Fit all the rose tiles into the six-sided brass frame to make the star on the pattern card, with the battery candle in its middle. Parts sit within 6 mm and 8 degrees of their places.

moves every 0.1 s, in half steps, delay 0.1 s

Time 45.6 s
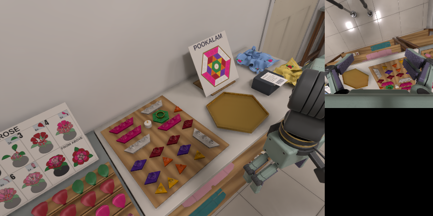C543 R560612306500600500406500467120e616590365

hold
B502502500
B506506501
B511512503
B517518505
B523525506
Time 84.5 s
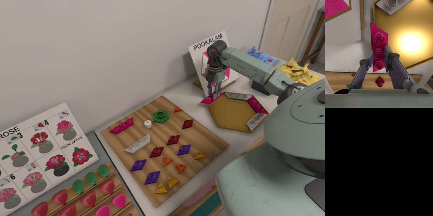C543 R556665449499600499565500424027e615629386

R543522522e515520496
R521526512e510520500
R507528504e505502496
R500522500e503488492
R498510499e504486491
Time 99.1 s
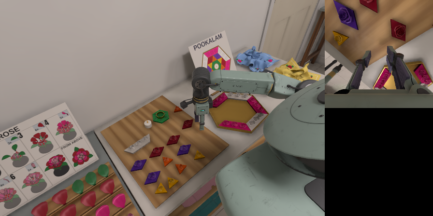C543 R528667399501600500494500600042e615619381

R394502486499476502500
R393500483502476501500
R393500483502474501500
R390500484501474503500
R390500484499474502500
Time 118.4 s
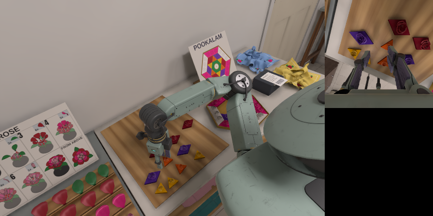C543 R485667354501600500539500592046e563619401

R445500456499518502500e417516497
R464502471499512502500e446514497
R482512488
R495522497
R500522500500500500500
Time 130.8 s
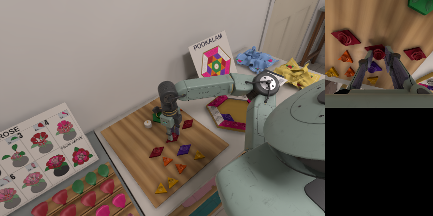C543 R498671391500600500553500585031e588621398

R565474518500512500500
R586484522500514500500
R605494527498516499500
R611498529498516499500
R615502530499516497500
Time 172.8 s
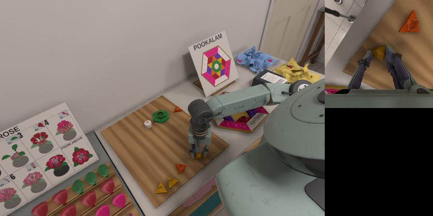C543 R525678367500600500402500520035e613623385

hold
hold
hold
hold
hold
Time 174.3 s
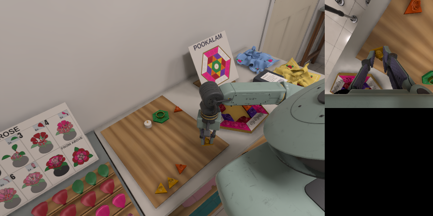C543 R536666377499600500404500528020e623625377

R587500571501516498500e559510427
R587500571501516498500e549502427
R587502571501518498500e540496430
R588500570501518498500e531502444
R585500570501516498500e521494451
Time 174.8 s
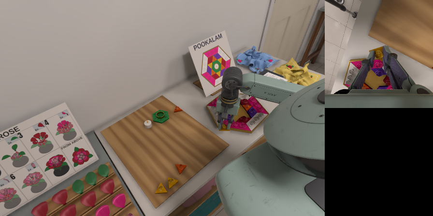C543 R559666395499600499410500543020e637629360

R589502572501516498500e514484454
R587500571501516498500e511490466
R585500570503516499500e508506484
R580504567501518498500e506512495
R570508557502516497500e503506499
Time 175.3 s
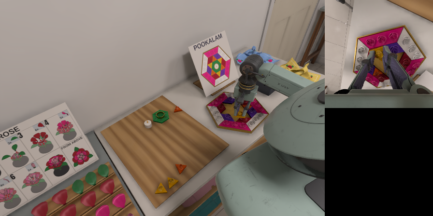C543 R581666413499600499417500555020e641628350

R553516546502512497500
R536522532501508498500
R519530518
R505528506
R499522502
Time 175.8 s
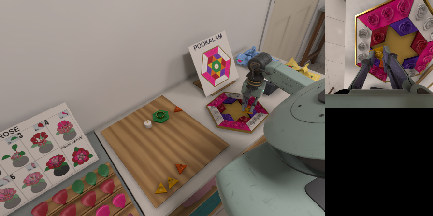C543 R592671422500600499422500562020e642631351

R500512500
R500504500
hold
hold
R500510500
R500518500500498500500
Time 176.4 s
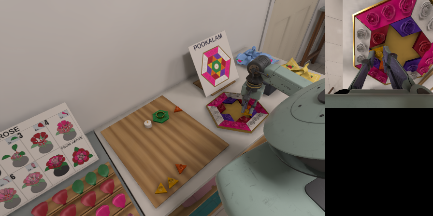C543 R592673422500600500422500562020e643633350

R500522500
R500520500
R501516498
R502510497
R502506497
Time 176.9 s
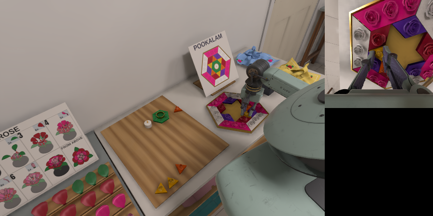C543 R592678422500600500421500561020e643635350

R501504498500500500510
hold
hold
hold
hold
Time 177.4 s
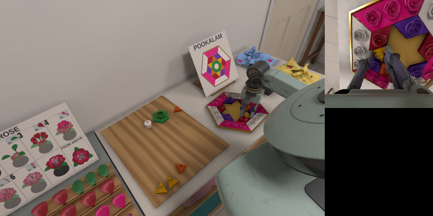C543 R592679421500600500421500561031e644636350

hold
R500476500
R498454499
R486446488500504500500
R470456477500510500505
R449468461500518500500
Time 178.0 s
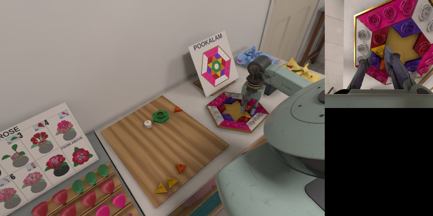C543 R591672420500600500422500562031e643632350

R433482450500522500500e490464490
R419492438500526500500
R412496433500526500500
R409500431499526502500
R410502434499526502500e484486528
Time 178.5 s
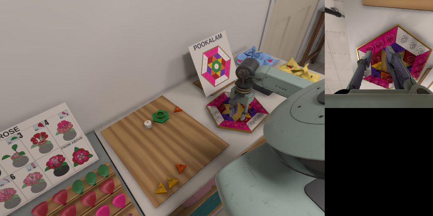C543 R573667407501600501435500576036e640623348

R406500432499526502500e481492538
R411500432499526502500e476498549
R409500431499526502500e470500562
R408500433499526502500e460496570
R408502433499526502500e449498579
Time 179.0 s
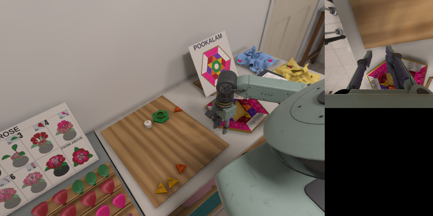C543 R550667389501600501455500589036e633619359

R409502431499526502500e437500585
R411500432499526502500e426494585
R409500431498526503500e410494586
R406500432499526502500e397500592
R406500432499526502500e379506589
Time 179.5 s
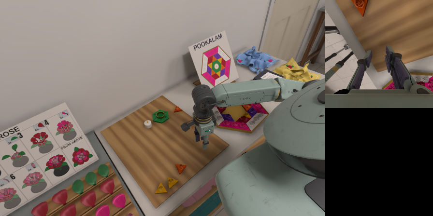C543 R527667371501600501477500597036e615617379

R415500437499526502500e378512577
R424500444499524502500e383518566
R442500458499520502500e405518547
R460502470499514502500e439504522
R481512485e476502508
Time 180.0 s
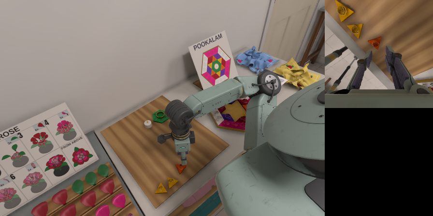C543 R506667356501600500498500600036e585619397

R492522494
R500522500
R500512500
R500504500
hold
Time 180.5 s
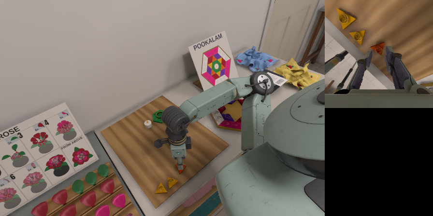C543 R504671354500600500501500600036e582620399

hold
hold
R500518500
R500536500
R500538500
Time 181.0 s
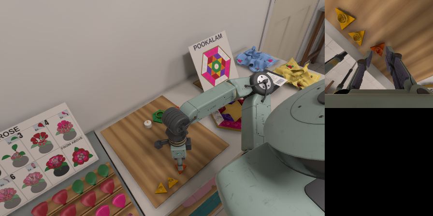C543 R504673354500600500501500600036e582620399

R498528499500500500464
R498516499
R500508500
hold
hold
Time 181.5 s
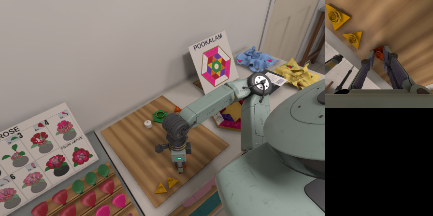C543 R504679354501600500501500600022e581622400

hold
R500490500
R500478500
R500464500
R502454501
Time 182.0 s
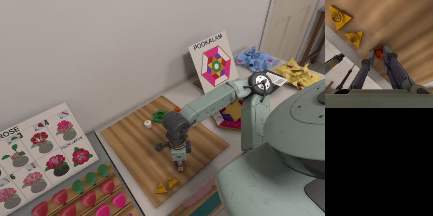C543 R504676354500600500501500600021e582621399

R514454512
R529462525500502500500
R548476543500504500500
R563486557500504500500
R576494566500504500500
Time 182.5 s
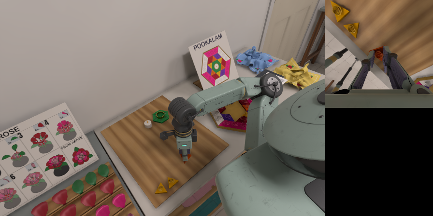C543 R511666361500600500502500600021e590622397

R583498573501504498500e608530455
R585500574501504498500e611508433
R586500576501506498500e604498421
R585500574501506498500e592496418
R583500573501504498500e576488416
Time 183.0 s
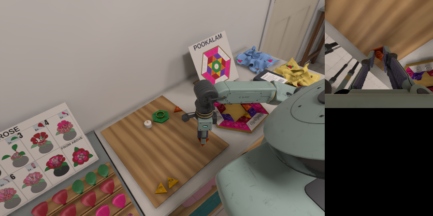C543 R532666379499600499507501600021e617629384

R586500576501504498500e566492421
R584500572501504498500e550492430
R583500573501504498500e541492436
R585500574501504498500e532500449
R585500577501506498500e526490450
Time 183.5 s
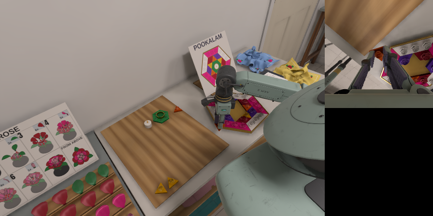C543 R554666398499600499510501599021e633628365

R584502576e519492462
R578502570503504499500e513504477
R569508562503504499500e511518491
R552516548501504498500e508516496
R534522532
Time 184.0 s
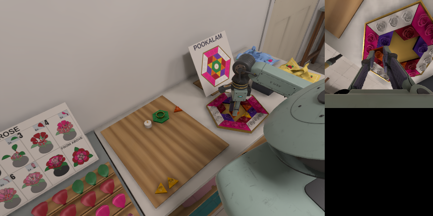C543 R574667416499600499515501599021e638629357

R515528517501502498500
R504530508e503496492
R500522500e501484488
R500510500e499480487
R498504499e500490493
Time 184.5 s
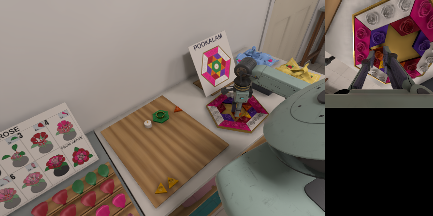C543 R578673419500600500516500599021e639630356

Re499494497
hold
R500500500
R500502500
R500510500500498500500
R500518500500496500500
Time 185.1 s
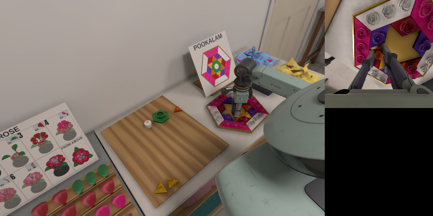C543 R577673419500600500516500599021e639628355

R500520500
R500518500
R498514499
R498510496
R498506496
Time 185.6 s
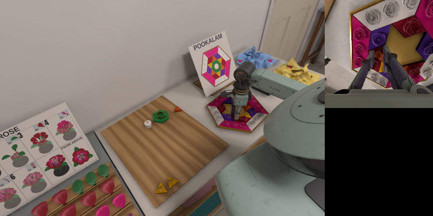C543 R577678419500600500514500599021e640630355

R499504497500500500510
R500502500500500500509
hold
hold
hold
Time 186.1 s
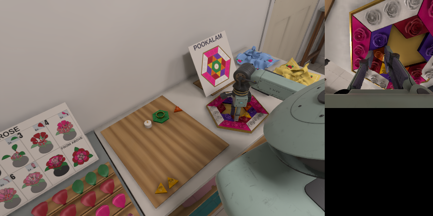C543 R577679418500600500514500599030e640631355

hold
R500478500
R498456499
R487448487
R470456473500500500506
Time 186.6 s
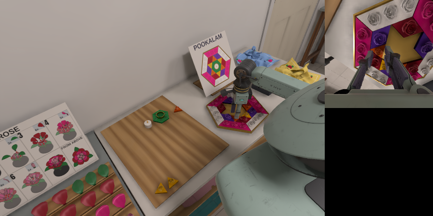C543 R577673418500600500514500599030e639629355

R451468455500502500500
R435480439
R424492427500502500500
R417498422
R415500418499502502500e480496533
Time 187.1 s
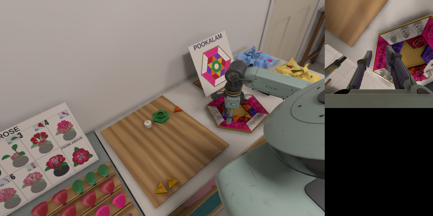C543 R562667404500600501515499599036e637622355

R415500418497502501500e476502546
R416502421497502501500e468506561
R412502419499502502500e456488557
R412502419499502502500e447486563
R415500418499504502500e435488572
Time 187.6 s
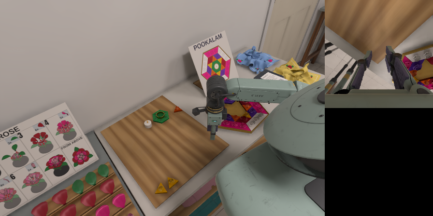C543 R540667383501600501517499599036e629619366

R414500417e419500588
R412500419e400508597
R412500419e382510596
R414500420499502502500e371500579
R415500418e359500569
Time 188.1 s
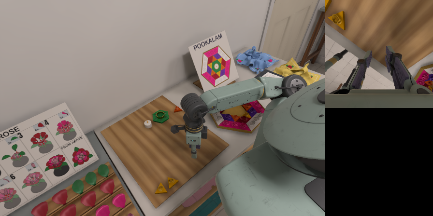C543 R518667362501600501518499598036e605618388

R414500420497502501500e345510561
R420502426497502501500e352512544
R428502432499502502500e362514529
R446500449e400504512
R463502465499502502500e438498502
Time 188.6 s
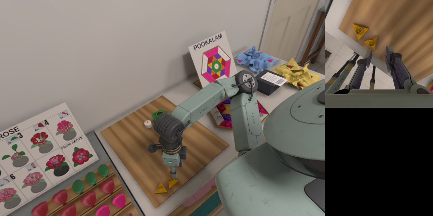C543 R499667344501600501520499598036e568618400

R480512484e474498499
R493522496e493506503
R498520499e496518509
R500512500499500502500e493524510
Re496516507
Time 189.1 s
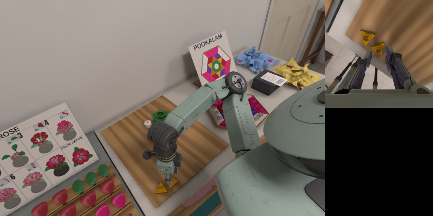C543 R494671339500600500521500598036e559619401

hold
R500500500
hold
R500504500
R500520500
R500534500
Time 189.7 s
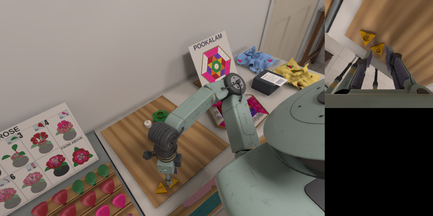C543 R494671339500600500521500598036e558622402

R500536500
R501528498500500500464
R501518498
R500508500
hold
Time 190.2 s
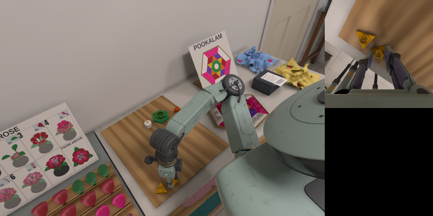C543 R494679339500600500521500598028e558624403

hold
hold
R500490500
R500478500
R500464500
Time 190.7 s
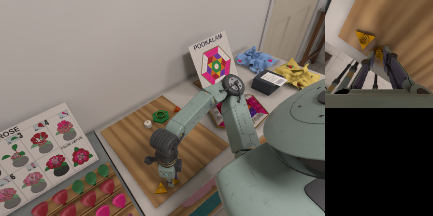C543 R494678339500600500521500598021e558624403

R503454502
R511456512500504500500
R523462527500510500500
R540476549500518500500
R553484565500524500500e589528505
